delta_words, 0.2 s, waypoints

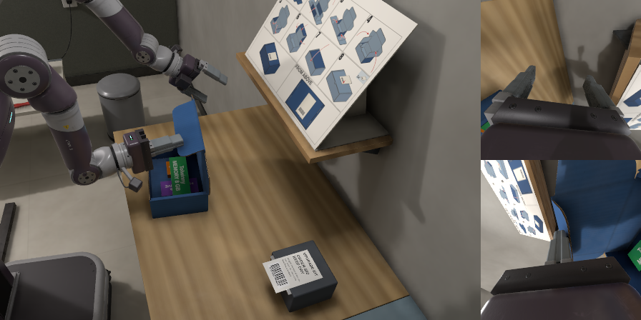R -124 634 717, 89 -1 45, 2 100 0, 0. L -49 647 971, 81 58 8, 58 -79 -20, 94. Base. Camera 846, 4 69 72, 100 -5 0

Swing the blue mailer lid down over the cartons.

R right 2 up 40 near 2 tipaway 0 open 1 L right 0 B500500500
